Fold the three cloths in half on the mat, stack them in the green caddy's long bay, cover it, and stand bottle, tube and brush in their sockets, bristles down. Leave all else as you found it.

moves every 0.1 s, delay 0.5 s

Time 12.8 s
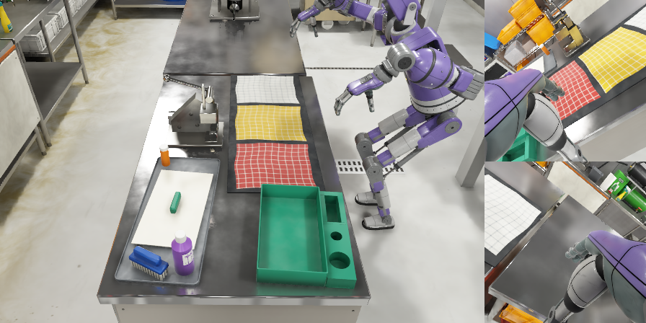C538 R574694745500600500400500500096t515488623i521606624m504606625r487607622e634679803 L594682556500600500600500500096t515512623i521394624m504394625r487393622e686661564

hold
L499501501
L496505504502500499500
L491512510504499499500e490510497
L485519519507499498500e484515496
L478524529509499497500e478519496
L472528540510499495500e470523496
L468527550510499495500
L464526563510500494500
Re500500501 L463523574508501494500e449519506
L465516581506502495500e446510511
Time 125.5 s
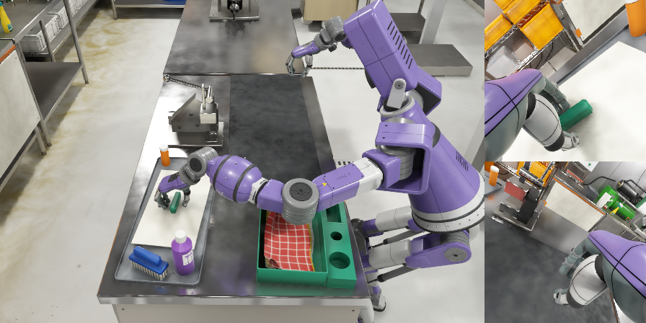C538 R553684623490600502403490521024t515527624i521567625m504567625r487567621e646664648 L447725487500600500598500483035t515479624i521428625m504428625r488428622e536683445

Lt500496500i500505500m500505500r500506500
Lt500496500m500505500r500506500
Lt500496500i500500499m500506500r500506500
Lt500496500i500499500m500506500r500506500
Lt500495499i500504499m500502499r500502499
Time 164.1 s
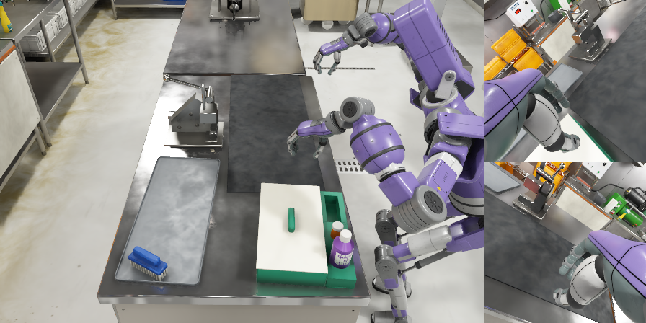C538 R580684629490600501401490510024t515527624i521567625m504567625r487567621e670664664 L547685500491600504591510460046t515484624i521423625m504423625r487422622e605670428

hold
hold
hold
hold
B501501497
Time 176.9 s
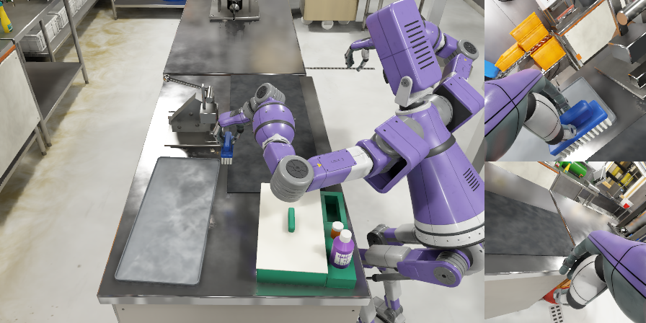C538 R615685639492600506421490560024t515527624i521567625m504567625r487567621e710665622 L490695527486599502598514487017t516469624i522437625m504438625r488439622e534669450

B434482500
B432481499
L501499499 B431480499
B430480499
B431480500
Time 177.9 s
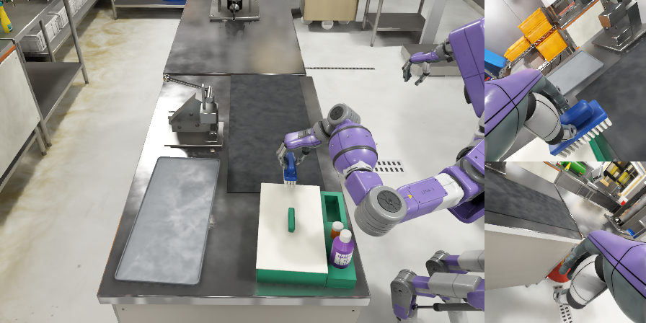C538 R668684608492600506421490561024t515527624i521567625m504567625r487567621e766665589 L543695498486599502598515486017t516469624i522437625m504438625r488439622e589669418

B467491500
B476493500
B485496500
hold
hold
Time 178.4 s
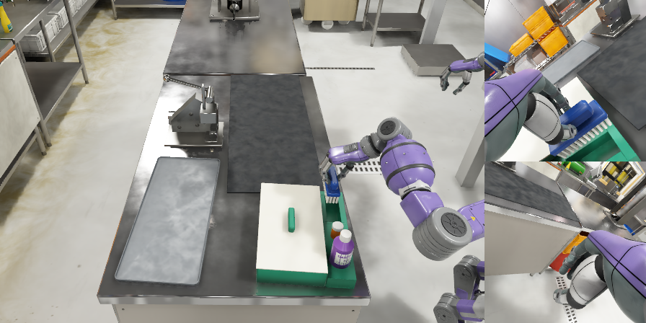C538 R696684592492599506421490561024t515527624i521567625m504567625r487567621e791665574 L570695482485599502598515486017t515469624i522437625m504438625r488439622e614669404

hold
hold
hold
hold
hold
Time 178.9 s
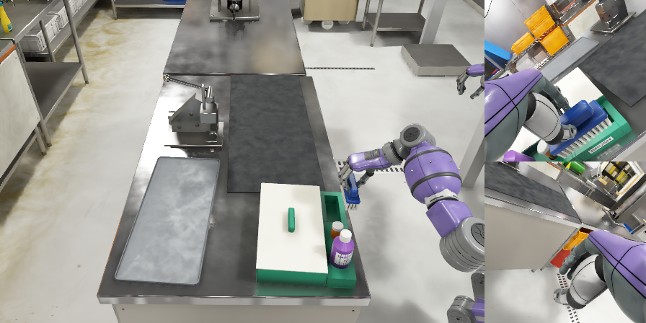C538 R704684588492599506421490561024t515527624i521567625m504567625r487567621e797665571 L578695477485599502598515486017t515469624i522437625m504438625r488439622e621669400

L497501501
L485508503500501499500
L473516504500502498500
L476520504500502499500
L485521502
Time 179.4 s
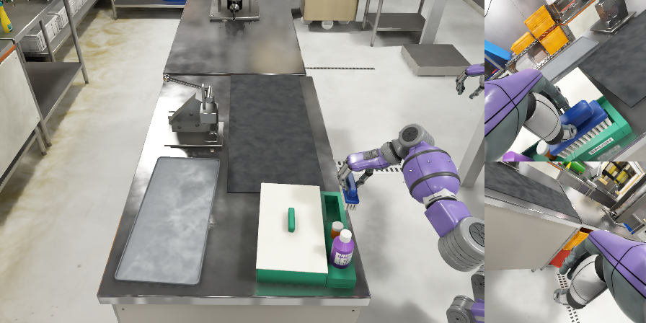C538 R703684588492600506421490561024t515527624i521567625m504567625r487567621e797665571 L578695477486599502598515486017t515469624i522437625m504438625r488439622e621669400

L494520501500501500500
L498517500
L500513500
L500510500
L500509500
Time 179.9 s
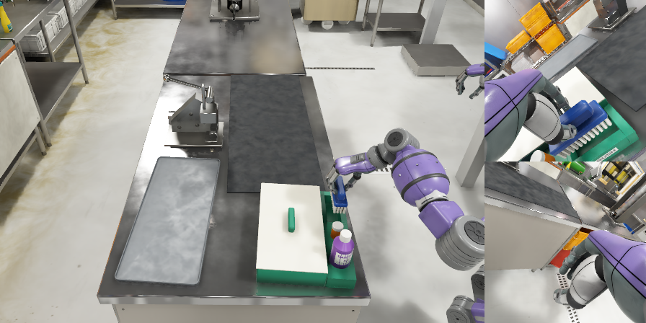C538 R703684588492600506421490561024t515527624i521567625m504567625r487567621e797665571 L569702479488599502598513484017t515469624i522437625m504438625r488439622e620670402

L500508499
hold
L500502500
hold
hold
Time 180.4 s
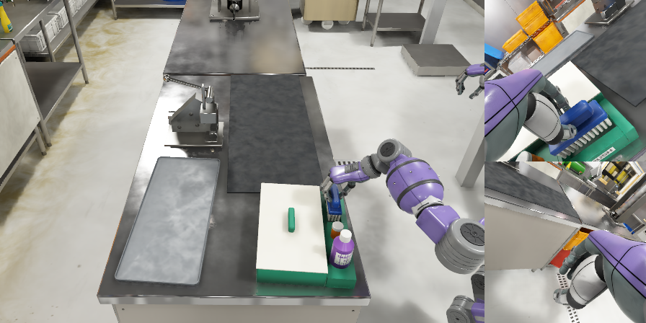C538 R703684588492600506421490561024t515527624i521567625m504567625r487567621e797665571 L568709479488599502598512483017t515469624i522437625m504438625r488439622e620672401

L500505500
L501510500
L501513500
L500512500
L500510500
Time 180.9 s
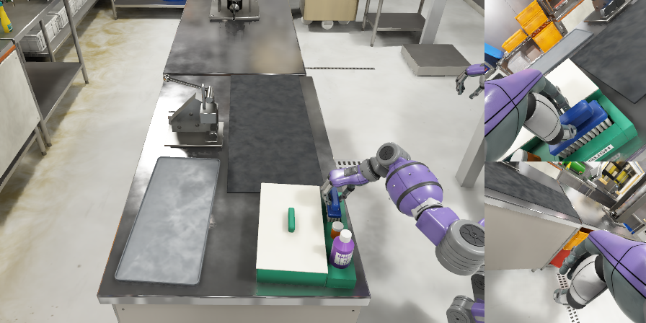C538 R703684588492600506421490561024t515527624i521567625m504567625r487567621e797665571 L568711479488599502598512483017t515469624i522437625m504438625r488439622e620672401

L500508500
L500504500
Lt500481494r500504498
hold
hold
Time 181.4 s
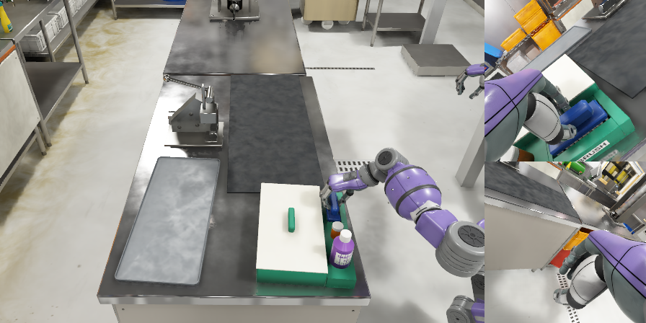C538 R703684588492600506421490561024t515527624i521567625m504567625r487567621e797665571 L569717479488599502598512483017t515469624i522437625m504438625r488439622e620674401

Lt500490497i499506498m500502499r500502499
L500501500t500499500i500500501m500500501r500500501
L500500500t500501500i500499500m500499500r500499500
Lt500501500i500499500m500498500r500498500
L500499500t500502499i500498499m500498499r500498500
L500498500t500502500i500497500m500497500r500497500
L500491500t500505500i500495500m500495500r500492500
L500485500i500497500
L500480500m500497500
L502477500r500499500
